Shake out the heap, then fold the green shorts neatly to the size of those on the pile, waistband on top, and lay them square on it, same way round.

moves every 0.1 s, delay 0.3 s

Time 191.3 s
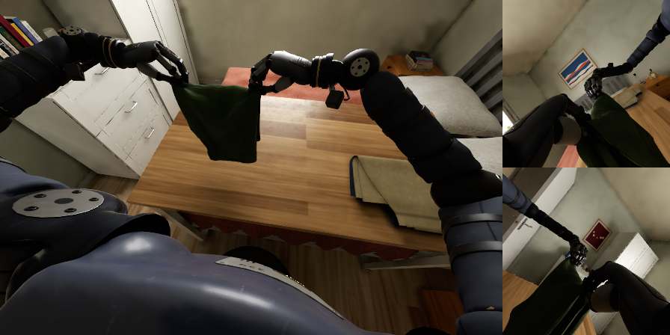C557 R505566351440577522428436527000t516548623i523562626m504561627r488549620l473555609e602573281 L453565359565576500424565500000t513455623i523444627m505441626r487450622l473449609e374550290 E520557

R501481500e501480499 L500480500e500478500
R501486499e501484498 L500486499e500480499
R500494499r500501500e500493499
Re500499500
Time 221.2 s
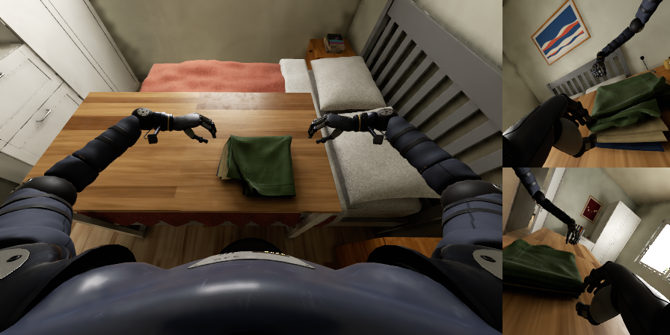C560 R565629357449586500419452533025t515526624i521567626m504567625r488567621l473569609e619586278 L458629357551586499418548468025t515473624i521433626m504433626r487432622l473431610e387589282 E500560

R507487483507499496500 L492486483507501504500
R505489486506499496500 L494489486506501504500
R503494492 L497495492
R501498498501500499500 L499498498
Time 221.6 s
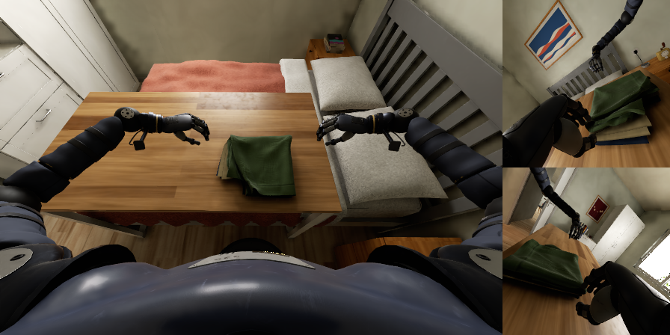C560 R569622349455589508415455527025t515526624i521567626m504567625r488567621l473569609e628579267 L454622349544589508414545474025t515473624i521433626m504433626r487432622l473431610e378583273 E500560

L500500501500500500500
hold
L501500499t500504501i500496500m500496500r500496500l500496500
L509500493499499503500t500513501i500488500m500488500r500489500l500488500e498494501
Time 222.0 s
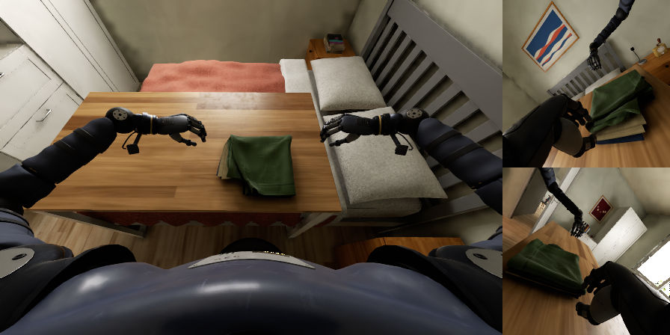C560 R570620346458590512413457524025t515526624i521567626m504567625r488567621l473569609e631575262 L452620346542590511413543477025t515473624i521433626m504433626r487432622l473431610e374580269 E500560

L518501487498498506500t500520500i500480500m500480500r500484500l500480499e497490503
L525501483497497508500t500525499i500475499m500481500r500478500l500480497
L528501480497497508500t500519499i500482499m500482499r500482500l500486497
L531501478498498507500r500487499
